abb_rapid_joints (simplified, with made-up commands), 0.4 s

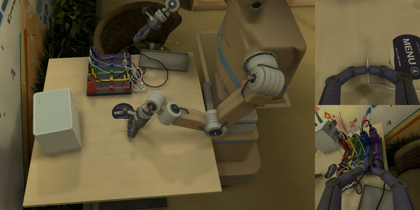R joints 121 40 -141 131 -11 -45 -112, 481 -178 133, 74 34 -58, 9 -90 -42, 22, tips 0 -19 146, 0 19 147. L joints 24 0 -1 100 -29 -91 122, 519 246 1, 50 2 -87, 3 -100 0, 0, tips 0 9 130, 0 -8 130. Torso joints 396. Base. Camera 429 899 1124, -3 -57 -82, -100 4 1
T_ROB_R: MoveAbsJ [120.6,39.6,-141.1,130.6,-11.3,-45.5,-112.1], v10, fine, tool0;
T_ROB_R: g_MoveTo 21.6;
T_ROB_R: Set_thumb [0.0,-19.3,146.1];
T_ROB_R: Set_index [0.0,18.9,146.6];
T_ROB_L: MoveAbsJ [24.1,0.5,-1.0,100.3,-29.2,-91.2,121.5], v10, fine, tool0;
T_ROB_L: g_MoveTo 0.4;
T_ROB_L: Set_thumb [0.0,8.9,129.7];
T_ROB_L: Set_index [0.0,-8.1,130.0];
Set_torso [395.8];
Set_base [0.0,0.0,0.0];

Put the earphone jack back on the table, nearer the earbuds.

T_ROB_R: MoveAbsJ [120.7,39.6,-141.1,130.7,-11.3,-45.5,-112.0], v10, fine, tool0;
T_ROB_R: g_MoveTo 21.8;
T_ROB_R: Set_index [0.0,19.6,146.2];
T_ROB_L: MoveAbsJ [24.1,-0.5,-0.2,101.8,-29.3,-92.8,120.8], v20, fine, tool0;
T_ROB_L: g_MoveTo 0.0;
T_ROB_L: Set_thumb [0.0,-12.2,111.7];
T_ROB_L: Set_index [0.0,23.8,100.6];
